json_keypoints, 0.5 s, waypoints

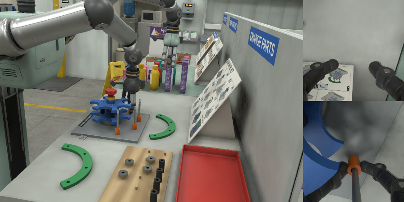R 449 109 42, -2 2 -100, -40 92 3, 12, tips 0 -15 145, 23 79 145, 0 15 146, -23 78 144. L 589 327 214, 0 -1 -100, 0 100 -1, 41, tips 0 30 145, 23 -102 129, 0 -28 146, -23 -100 131. Base. Camera 704 -1021 495, -13 93 -34, 98 16 6
{"right": {"points": [452.1, 106.5, 162.1, 455.9, 93.9, 41.7, 443.0, 123.4, 42.6], "thumb": [0.0, -15.0, 144.5], "index": [23.0, 78.8, 144.9], "middle": [0.0, 14.9, 146.3], "ring": [-23.0, 78.4, 144.3]}, "left": {"points": [588.8, 328.4, 334.5, 588.7, 357.3, 214.1, 588.8, 296.7, 214.8], "thumb": [0.0, 30.2, 144.9], "index": [23.0, -102.1, 129.4], "middle": [0.0, -28.1, 146.4], "ring": [-23.0, -100.5, 131.1]}, "base": [0.0, 0.0, 0.000]}

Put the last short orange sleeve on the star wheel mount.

{"right": {"points": [452.6, 106.5, 156.1, 457.3, 92.3, 35.7, 442.9, 125.3, 36.6], "thumb": [0.0, -17.0, 145.1], "index": [23.0, 79.5, 145.1], "middle": [0.0, 16.9, 146.7], "ring": [-23.0, 77.7, 144.6]}, "left": {"points": [588.5, 328.6, 334.6, 588.4, 357.8, 214.2, 588.6, 296.5, 215.0], "thumb": [0.0, 30.4, 145.2], "index": [23.0, -101.5, 129.7], "middle": [0.0, -28.4, 146.3], "ring": [-23.0, -103.6, 128.0]}}
